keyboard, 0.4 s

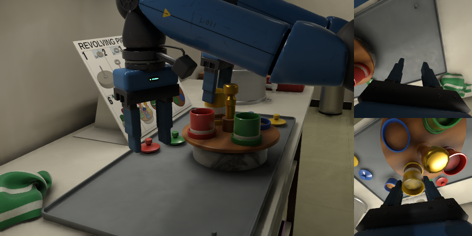R 88 189 775, -12 99 10, -61 1 -79, 54. L -52 201 516, 0 100 0, -83 0 -56, 47. Base. Camera 324, -1 30 95, 100 3 0

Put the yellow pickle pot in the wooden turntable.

R> d1 s4 x11
